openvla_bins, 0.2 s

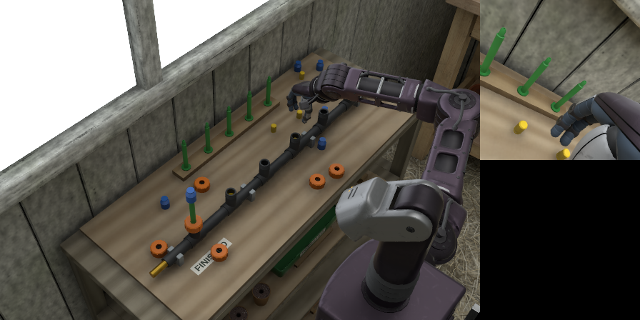R 149 -118 1411, -5 66 75, -48 -68 56, 37, tips 12 15 104, 20 64 105, 5 64 105, -8 34 56, -18 33 50. Base. Camera 1960, 1 -67 -74

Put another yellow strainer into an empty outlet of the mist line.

133 113 159 126 130 126 117 128 128 128 128 128 128 128 128 128 128 128 128 128 128 128 128 128 128
